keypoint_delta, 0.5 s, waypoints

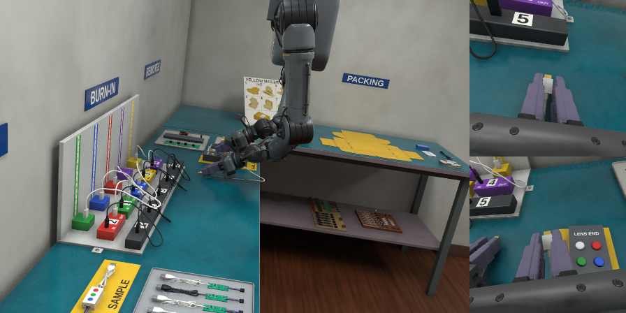R 6 536 1798, -86 50 -9, -11 0 99, 15. L -30 595 1666, -86 50 12, 14 0 99, 15. Base. Camera 605, 4 30 95, 99 -14 0

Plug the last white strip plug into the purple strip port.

R500496500498501515502501486 L500497501498500486502500516 B500500500
